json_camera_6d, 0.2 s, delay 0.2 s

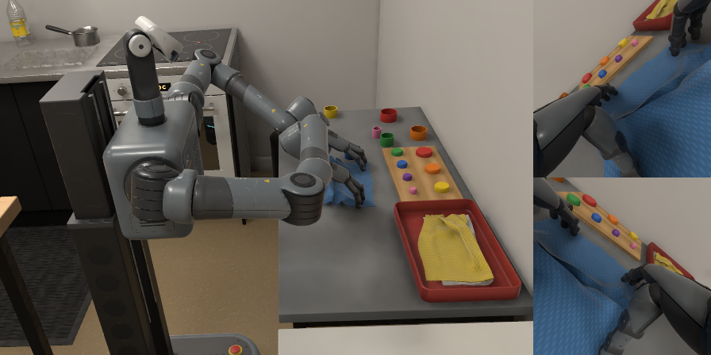R 197 58 1476, 8 86 50, 99 1 -16, 96, tips 16 -22 118, 29 107 123, 6 114 121, -18 107 121. L 219 -25 1637, 7 86 51, -99 -1 15, 96, tips 17 35 108, 32 -128 108, 6 -130 108, -20 -129 105. Base. Camera 829, -7 -86 -51
{"right": {"position": [0.197, 0.058, 1.476], "rotation": [0.140, -0.510, 0.849, 0.987, 0.006, -0.160], "gripper": 0.096, "thumb": [0.016, -0.022, 0.118], "index": [0.029, 0.107, 0.123], "middle": [0.006, 0.114, 0.121], "ring": [-0.018, 0.107, 0.121]}, "left": {"position": [0.219, -0.025, 1.637], "rotation": [-0.131, 0.518, -0.845, -0.989, -0.006, 0.150], "gripper": 0.096, "thumb": [0.017, 0.035, 0.108], "index": [0.032, -0.128, 0.108], "middle": [0.006, -0.130, 0.108], "ring": [-0.020, -0.129, 0.105]}, "base": [0.000, 0.000, 0.000]}

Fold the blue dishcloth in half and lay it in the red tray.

{"right": {"position": [0.196, 0.061, 1.478], "rotation": [0.139, -0.508, 0.850, 0.988, 0.013, -0.154], "gripper": 0.096, "thumb": [0.016, -0.024, 0.116], "index": [0.030, 0.118, 0.116], "middle": [0.006, 0.118, 0.118], "ring": [-0.019, 0.117, 0.115]}, "left": {"position": [0.220, -0.023, 1.639], "rotation": [-0.131, 0.518, -0.845, -0.989, -0.006, 0.150], "gripper": 0.096, "thumb": [0.017, 0.038, 0.105], "index": [0.032, -0.129, 0.107], "middle": [0.006, -0.132, 0.107], "ring": [-0.021, -0.131, 0.104]}, "base": [0.000, 0.000, 0.001]}
